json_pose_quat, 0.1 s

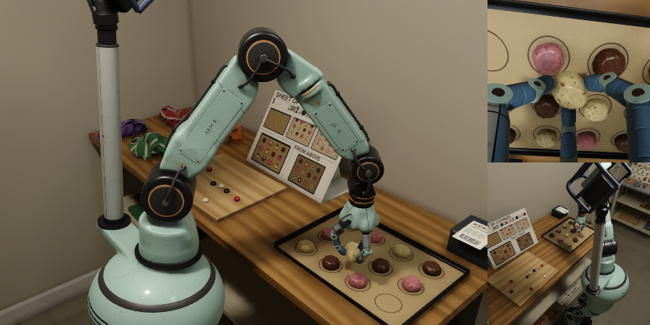R 341 -271 75, 0 1 -100, 41 91 1, 37, tips 0 -26 146, 24 14 146, -22 13 146. Base. Camera -448 -835 797, 55 71 -44, 78 -62 -2
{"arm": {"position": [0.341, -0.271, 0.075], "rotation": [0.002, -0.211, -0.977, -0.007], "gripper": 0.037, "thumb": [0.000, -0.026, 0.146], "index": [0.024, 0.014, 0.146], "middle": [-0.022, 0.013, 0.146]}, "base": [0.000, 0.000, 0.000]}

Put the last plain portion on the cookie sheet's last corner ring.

{"arm": {"position": [0.334, -0.327, 0.072], "rotation": [0.002, -0.211, -0.978, -0.002], "gripper": 0.022, "thumb": [0.000, -0.020, 0.144], "index": [0.015, 0.010, 0.143], "middle": [-0.013, 0.007, 0.142]}}
